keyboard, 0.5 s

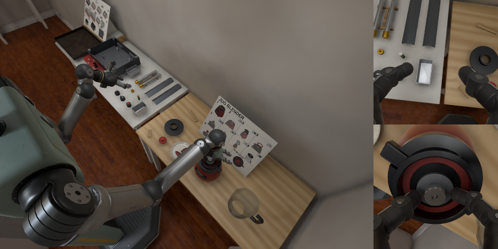R 131 960 393, 0 100 -1, 100 0 -7, 33, tips 0 -26 145, 23 102 129, 0 24 146, -23 102 129. L -344 756 758, 46 74 49, 72 1 -69, 53, tips 0 37 145, 23 -100 131, 0 -34 146, -23 -98 133. Base. Camera 1131, 0 84 54, 100 0 0

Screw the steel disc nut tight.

R> d1 x10 thumb 0 6 0 middle 0 -7 0
